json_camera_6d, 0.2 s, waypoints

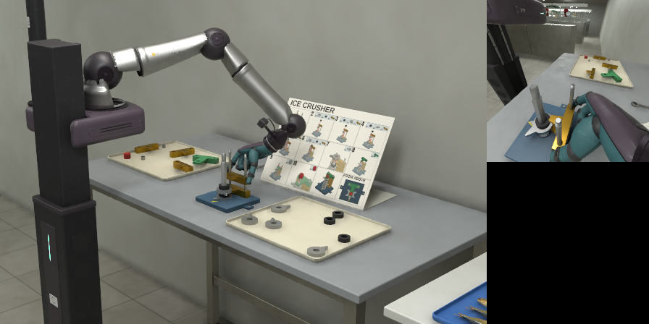R -16 45 2334, -41 91 -9, -67 -23 71, 64, tips 16 -5 124, 15 102 125, 7 45 63, -10 43 56, -22 42 51. Base. Camera 813, 0 -95 -30
{"arm": {"position": [-0.016, 0.045, 2.334], "rotation": [-0.617, -0.354, -0.703, -0.670, -0.231, 0.705], "gripper": 0.064, "thumb": [0.016, -0.005, 0.124], "index": [0.015, 0.102, 0.125], "middle": [0.007, 0.045, 0.063], "ring": [-0.010, 0.043, 0.056], "little": [-0.022, 0.042, 0.051]}, "base": [0.000, 0.000, 0.000]}

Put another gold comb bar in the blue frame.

{"arm": {"position": [-0.016, 0.060, 2.339], "rotation": [-0.619, -0.351, -0.703, -0.670, -0.230, 0.706], "gripper": 0.048, "thumb": [0.017, 0.029, 0.124], "index": [0.016, 0.069, 0.129], "middle": [0.007, 0.045, 0.063], "ring": [-0.010, 0.043, 0.056], "little": [-0.021, 0.041, 0.052]}, "base": [0.000, 0.000, 0.000]}
